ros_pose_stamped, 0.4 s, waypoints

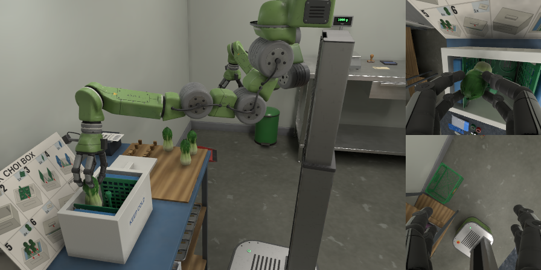R 362 -485 187, 10 -11 -99, -77 -64 -1, 126, tips 18 -74 147, 18 74 147, -18 74 147, -18 -74 147. L 551 539 216, -3 33 -94, 12 -94 -33, 26, tips 19 21 146, 18 -21 146, -18 -22 146, -18 23 146. Base. Camera -26 1199 759, 28 -86 -44, -95 -31 -1
right_pose: {position: {x: 0.3618, y: -0.4852, z: 0.1868}, orientation: {x: 0.902, y: -0.425, z: 0.070, w: 0.027}}
right_gripper: {position: 0.1261}
right_thumb: {thumb_x: 0.0184, thumb_y: -0.0738, thumb_z: 0.1467}
right_index: {index_x: 0.0184, index_y: 0.0737, index_z: 0.1467}
right_middle: {middle_x: -0.0184, middle_y: 0.0737, middle_z: 0.1467}
right_ring: {ring_x: -0.0184, ring_y: -0.0737, ring_z: 0.1467}
left_pose: {position: {x: 0.5515, y: 0.5391, z: 0.2156}, orientation: {x: -0.984, y: -0.062, z: 0.003, w: 0.168}}
left_gripper: {position: 0.0262}
left_thumb: {thumb_x: 0.0188, thumb_y: 0.0209, thumb_z: 0.1459}
left_index: {index_x: 0.0184, index_y: -0.0213, index_z: 0.1459}
left_middle: {middle_x: -0.0184, middle_y: -0.0222, middle_z: 0.1460}
left_ring: {ring_x: -0.0184, ring_y: 0.0233, ring_z: 0.1461}
base: {forward: 0.0000, left: 0.0000, turn_left: 0.000}

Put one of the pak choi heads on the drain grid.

right_index: {index_x: 0.0184, index_y: 0.0736, index_z: 0.1467}
right_middle: {middle_x: -0.0184, middle_y: 0.0736, middle_z: 0.1467}
left_pose: {position: {x: 0.5528, y: 0.5416, z: 0.1436}, orientation: {x: -0.984, y: -0.062, z: 0.003, w: 0.168}}
left_gripper: {position: 0.0115}
left_thumb: {thumb_x: 0.0187, thumb_y: 0.0165, thumb_z: 0.1447}
left_index: {index_x: 0.0194, index_y: -0.0153, index_z: 0.1439}
left_middle: {middle_x: -0.0174, middle_y: -0.0143, middle_z: 0.1430}
left_ring: {ring_x: -0.0174, ring_y: 0.0133, ring_z: 0.1431}
base: {forward: -0.0003, left: 0.0001, turn_left: 0.000}
